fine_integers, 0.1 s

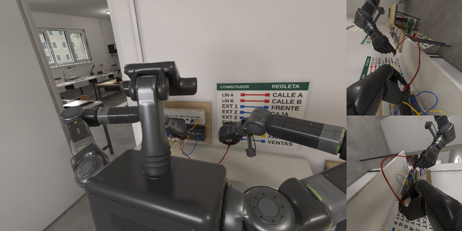R 452 -112 1040, 64 1 -77, 0 100 0, 2, tips 16 36 123, 16 60 125, 7 45 63, -10 44 56, -22 41 51. L 450 109 1042, 64 0 -77, 0 100 0, 2, tips 16 -35 124, 16 -59 125, 7 -45 63, -10 -43 56, -22 -42 51. Base. Camera -255 -193 1456, 84 40 -36, 40 -91 -10
45236,-11171,103954,-36,24467,64,189,1556,3570,12333,1649,5980,12504,678,4536,6261,-977,4350,5558,-2163,4148,5078,45006,10860,104177,-59,24483,13,245,1580,-3465,12393,1592,-5911,12531,678,-4508,6278,-1014,-4327,5583,-2192,-4187,5099,0,0,0

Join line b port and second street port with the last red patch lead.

45305,-10753,103974,-52,24470,-1,0,1734,4881,11857,1838,4576,12001,675,4539,6277,-985,4359,5533,-2120,4143,5104,45083,11269,104064,-69,24491,-48,0,1675,-4574,12065,1766,-4809,12146,674,-4513,6275,-1025,-4354,5556,-2153,-4191,5113,32,4933,25
